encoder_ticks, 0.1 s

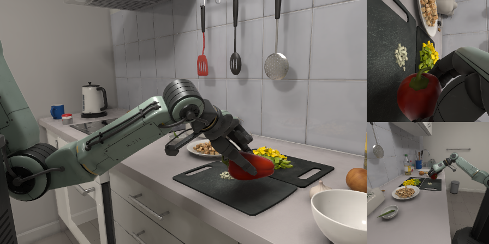R joints 101 12 107 35 -74 -92, 72 -607 987, -19 -66 -73, 95 -32 5, 54, tips 20 19 149, 31 93 150, 9 92 149, -14 51 67. Torso joints 704. Camera -528 -320 1228, 96 -20 -20, -21 -98 -4
3202,2185,3266,2448,1204,997,54,20,19,149,31,93,150,9,92,149,-14,51,67,704

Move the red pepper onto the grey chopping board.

3205,2176,3271,2449,1204,993,39,20,31,147,30,87,149,8,87,149,-13,51,67,704
